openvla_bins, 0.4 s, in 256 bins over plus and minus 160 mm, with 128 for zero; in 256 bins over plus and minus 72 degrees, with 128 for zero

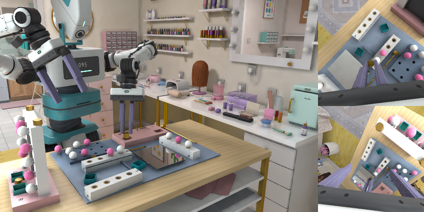R -286 -39 875, 43 88 20, -78 25 58, 128. L -127 97 1065, -2 100 -9, -100 -2 8, 20. Base. Camera 503, 1 -96 -27

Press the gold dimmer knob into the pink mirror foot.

128 128 128 128 128 128 255 135 108 204 128 128 128 0 128 128 128
